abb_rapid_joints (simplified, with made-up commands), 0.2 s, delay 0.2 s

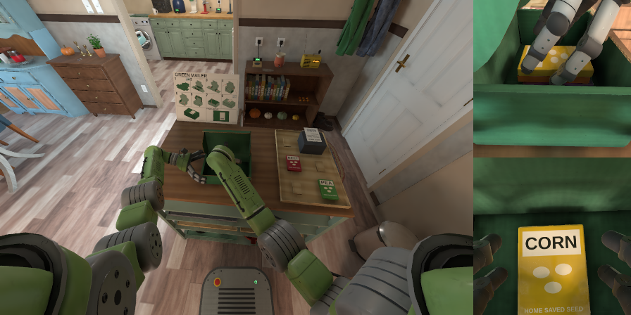R joints -35 -8 70 44 10 -97 156, 583 49 951, 53 -3 -85, -6 -100 0, 92, tips 18 -54 147, 18 54 147, -18 54 147, -18 -54 147. L joints 20 34 23 19 118 -136 30, 580 144 942, -5 -95 -30, -100 5 0, 126, tips 19 81 138, 18 -86 137, -18 -81 140, -18 79 141. Torso joints 738. Base. Head 0 50. Camera 109 2 1580, 64 0 -77, 0 -100 0
T_ROB_R: MoveAbsJ [-34.5,-7.6,70.2,44.0,10.1,-96.8,156.0], v10, fine, tool0;
T_ROB_R: g_MoveTo 91.7;
T_ROB_R: Set_thumb [18.5,-53.7,146.8];
T_ROB_R: Set_index [18.4,54.0,147.0];
T_ROB_R: Set_middle [-18.4,53.7,146.5];
T_ROB_R: Set_ring [-18.4,-53.8,146.6];
T_ROB_L: MoveAbsJ [19.9,34.3,23.4,18.8,117.9,-136.2,30.4], v10, fine, tool0;
T_ROB_L: g_MoveTo 126.1;
T_ROB_L: Set_thumb [18.6,80.8,138.3];
T_ROB_L: Set_index [18.4,-86.2,137.2];
T_ROB_L: Set_middle [-18.4,-81.0,140.5];
T_ROB_L: Set_ring [-18.4,79.4,141.3];
Set_torso [738.1];
Set_base [0.0,0.0,0.0];
Set_head [0.1,50.1];

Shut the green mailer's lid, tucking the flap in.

T_ROB_R: MoveAbsJ [-35.2,-8.7,75.2,47.5,14.4,-106.4,158.6], v200, fine, tool0;
T_ROB_R: g_MoveTo 92.2;
T_ROB_R: Set_thumb [18.4,-53.0,146.7];
T_ROB_R: Set_index [18.4,54.4,146.9];
T_ROB_R: Set_middle [-18.4,53.8,146.4];
T_ROB_R: Set_ring [-18.4,-53.9,146.5];
T_ROB_L: MoveAbsJ [19.8,33.8,24.2,18.5,116.8,-135.7,30.1], v20, fine, tool0;
T_ROB_L: Set_thumb [18.8,62.0,145.3];
T_ROB_L: Set_index [17.4,-60.1,148.2];
T_ROB_L: Set_middle [-18.4,-8.0,144.4];
T_ROB_L: Set_ring [-19.4,7.4,144.3];
Set_base [-0.1,0.2,0.0];
Set_head [0.2,50.1];
